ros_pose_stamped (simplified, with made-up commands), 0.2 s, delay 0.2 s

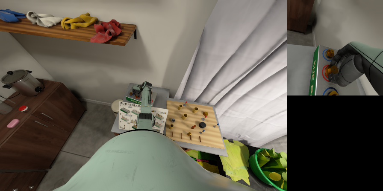R 755 40 892, 0 1 -100, 80 60 0, 27, tips 19 33 148, 31 79 150, 8 79 149, -13 48 76. Base. Camera 104 29 1747, 60 -6 -80, -7 -100 2
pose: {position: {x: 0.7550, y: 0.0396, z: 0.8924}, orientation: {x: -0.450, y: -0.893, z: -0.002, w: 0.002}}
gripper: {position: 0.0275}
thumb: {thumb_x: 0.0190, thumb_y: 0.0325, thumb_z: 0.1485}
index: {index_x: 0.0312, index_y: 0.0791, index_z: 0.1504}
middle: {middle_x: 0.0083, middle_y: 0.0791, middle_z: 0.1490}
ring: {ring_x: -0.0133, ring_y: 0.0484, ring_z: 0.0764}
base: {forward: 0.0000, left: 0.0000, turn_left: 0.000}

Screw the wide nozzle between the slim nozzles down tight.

pose: {position: {x: 0.7558, y: 0.0410, z: 0.8919}, orientation: {x: -0.638, y: -0.770, z: 0.000, w: 0.000}}
gripper: {position: 0.0125}
thumb: {thumb_x: 0.0204, thumb_y: 0.0433, thumb_z: 0.1460}
index: {index_x: 0.0302, index_y: 0.0720, index_z: 0.1484}
middle: {middle_x: 0.0082, middle_y: 0.0776, middle_z: 0.1486}
ring: {ring_x: -0.0133, ring_y: 0.0489, ring_z: 0.0719}
